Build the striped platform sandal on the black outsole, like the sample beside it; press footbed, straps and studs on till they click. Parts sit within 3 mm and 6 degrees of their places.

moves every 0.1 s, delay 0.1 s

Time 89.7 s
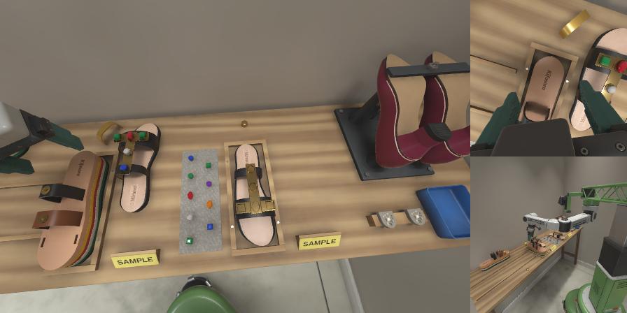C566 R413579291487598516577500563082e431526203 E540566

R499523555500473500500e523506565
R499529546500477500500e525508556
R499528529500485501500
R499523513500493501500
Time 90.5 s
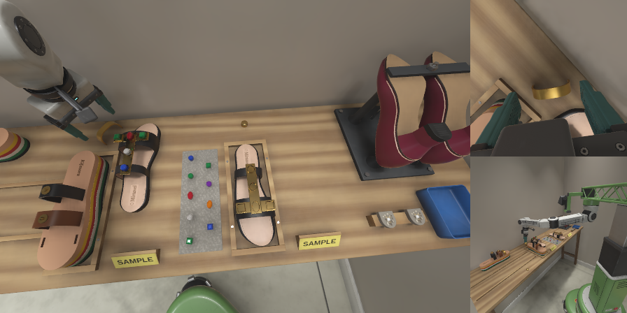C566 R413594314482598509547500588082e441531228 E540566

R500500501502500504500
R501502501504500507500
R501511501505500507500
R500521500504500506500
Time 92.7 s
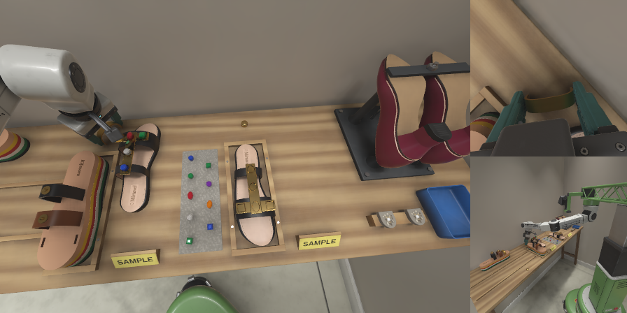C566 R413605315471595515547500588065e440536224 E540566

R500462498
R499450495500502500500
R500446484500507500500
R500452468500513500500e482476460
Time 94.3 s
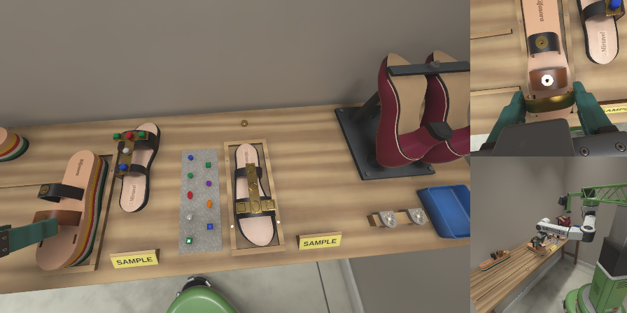C566 R415585248497594533599500511065e436536148 E540566

R500514499
R500504500
hold
hold
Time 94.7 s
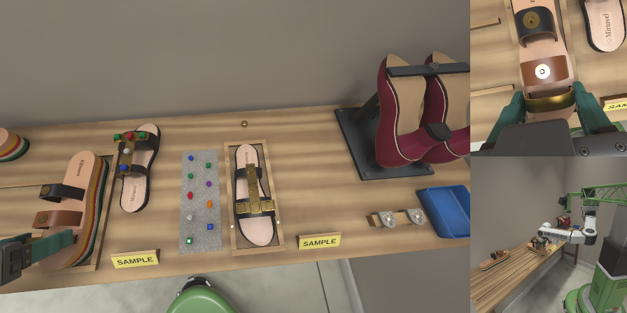C566 R415590247497594533600500509065e436538148 E540566

R500503500
R500505500
R500507500
R500507500
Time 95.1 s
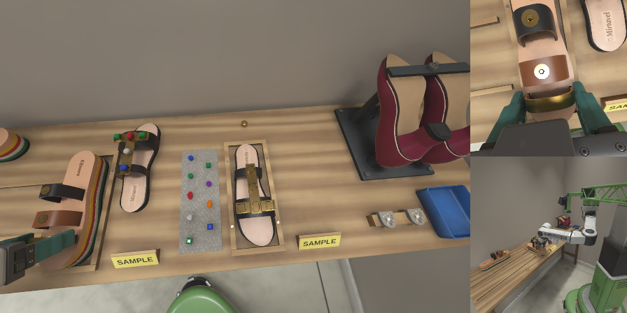C566 R415592247497594533600500509065e436539148 E540566

R501509500
R500510500
R500513500499500500500
R500515500
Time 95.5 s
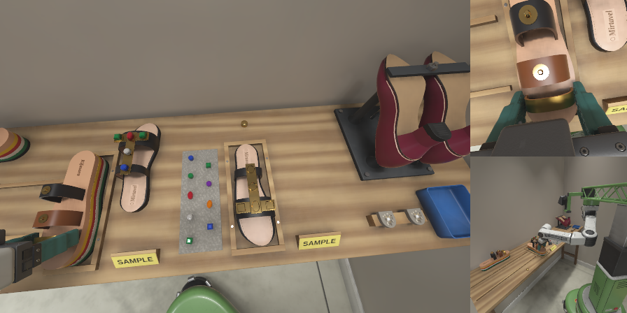C566 R415594247497594533600500509065e437541148 E540566

R501511499
R501506499
R501501499
R501497499
R501496499
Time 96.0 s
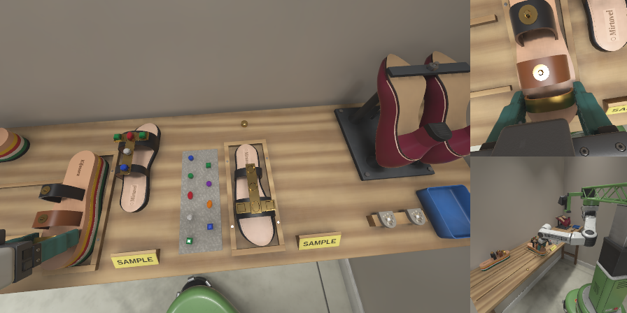C566 R415594247497594533600500509065e437541148 E540566

hold
R500497500
hold
hold
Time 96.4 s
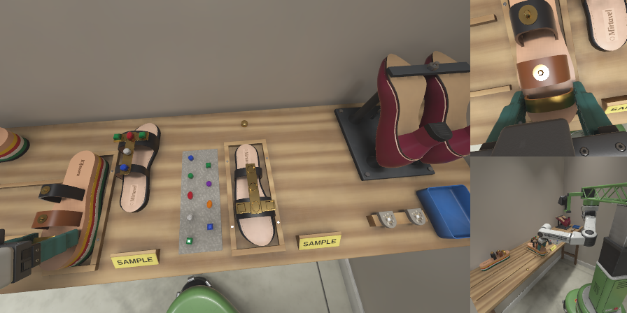C566 R415593247497595532600500509065e436540148 E540566

R500500499
R500501499500500500510
hold
R500501499
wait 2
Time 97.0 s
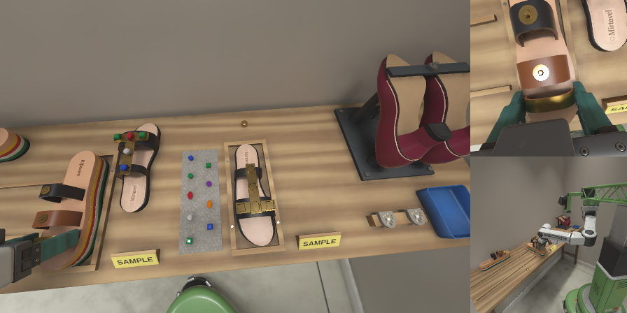C566 R415593247497595532600500509067e437541148 E540566

R500500500
hold
hold
R500491500e499492499
R500483500e498487499
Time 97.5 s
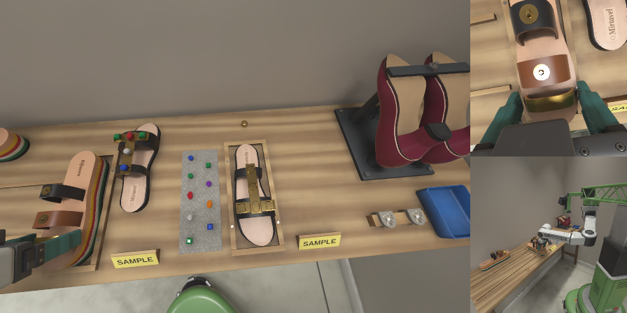C566 R415593247498595532600499509075e436540148 E540566

R497476498e498485499
R493476495499500500461e498485500
R481485485496500500500e499486498
R468498477494500500500e500490497
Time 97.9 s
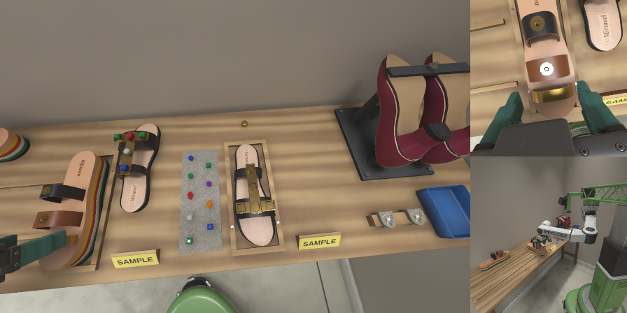C566 R413584245497595531600500509075e436533147 E540566

R456507471492500499500
R448510471491500499500
R443511475490500499500
R441511480490500500500e489492531
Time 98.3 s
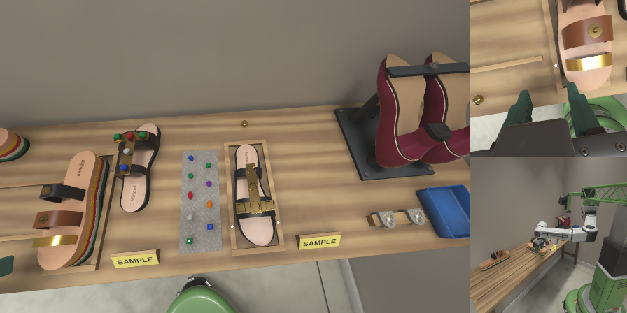C566 R394587234499598520600499509040e434532151 E540566

R442511487490500500500
R444510492490500500500
R451512497492500500500
R458515501493500501500
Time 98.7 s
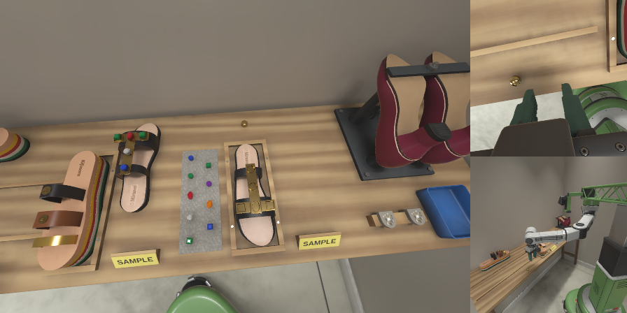C566 R370591229500600506600499509036e429530171 E540566

R470518501495500501500
R483519502497500501500
R493515500
R498508500
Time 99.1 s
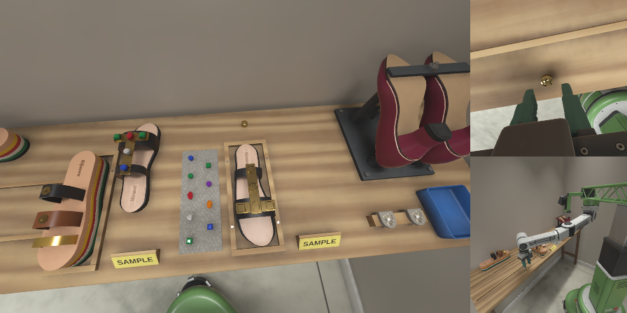C566 R360598229500600501600500509036e429533185 E540566

hold
hold
hold
R500507501
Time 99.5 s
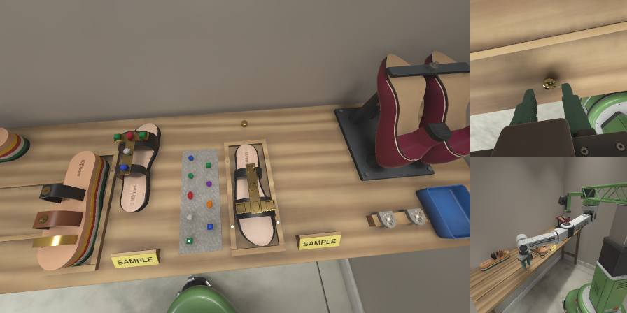C566 R359600229500600500600500509036e429533185 E540566

R501514501
R502518501
R501516501
R500513501
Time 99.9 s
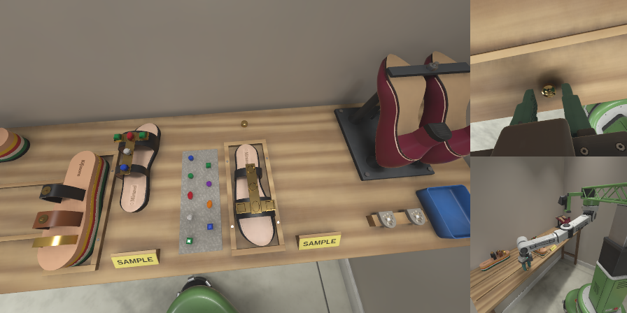C566 R360606229500600500600500509036e430537186 E540566

R500508500
hold
hold
R500500500500500500477
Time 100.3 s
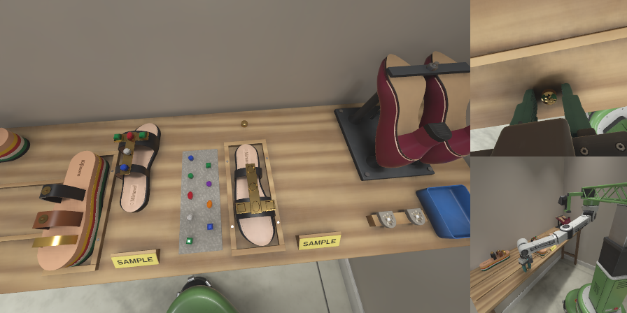C566 R360608229500600500600500509036e430538187 E540566

hold
hold
hold
hold
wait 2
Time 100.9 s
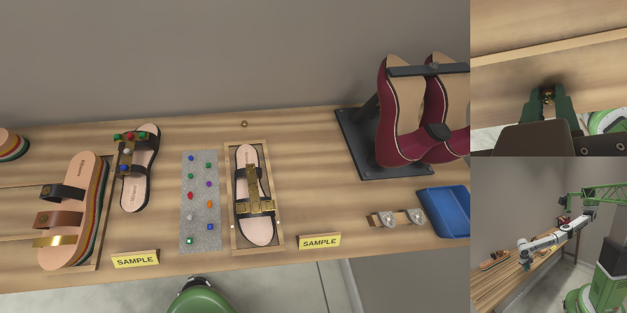C566 R360608229500600500600500509020e430538187 E540566

hold
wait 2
R501491501
R504482503
R514471510e497482484
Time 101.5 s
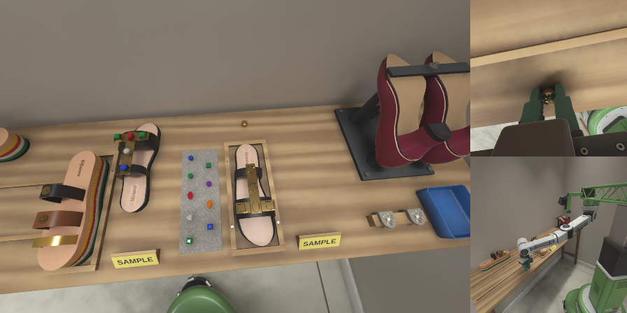C566 R360605230500600500600500509019e430536185 E540566

R525465517
R537465525
R543470530
R547475533e500486493
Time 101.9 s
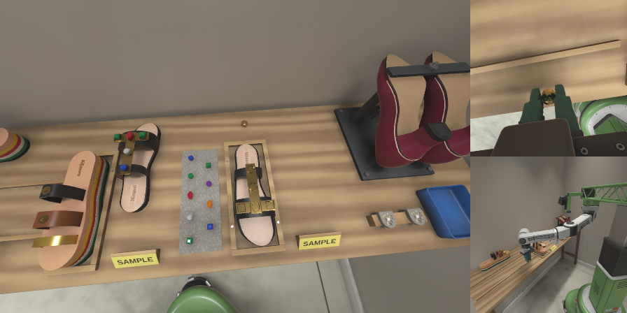C566 R374591239499600500600501509019e429529177 E540566

R548477534e499485500
R548478534e499487505
R548478534e500488509
R548476535
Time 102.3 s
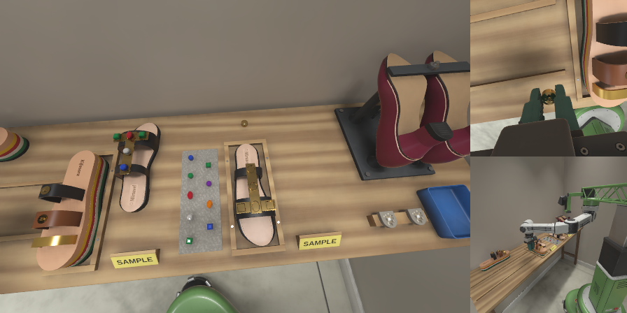C566 R394582254499600500600501509019e429522179 E540566

R548480534
R542484530
R533491524e501493515
R520501514
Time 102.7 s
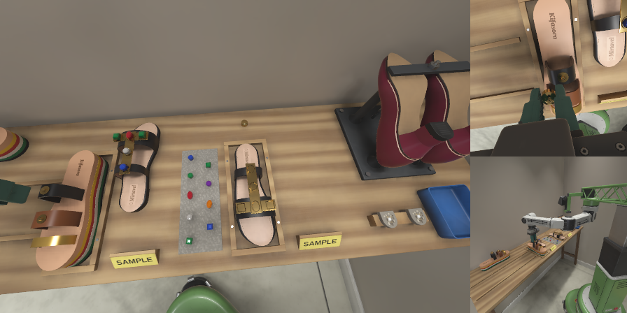C566 R411575266499600500600501509019e429518185 E540566

R510508507
R503508502
hold
hold
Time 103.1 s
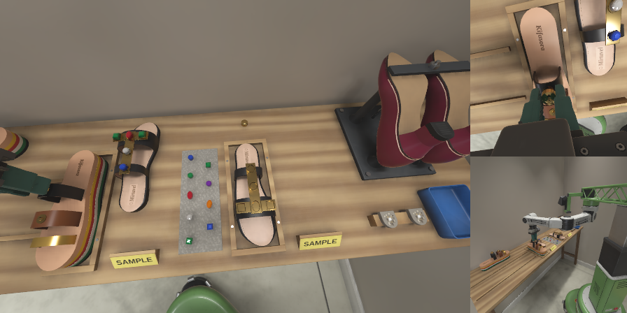C566 R414577268500600500600500509019e429519187 E540566

hold
R499503499
R499505499e499499499
R500506500
R500506500
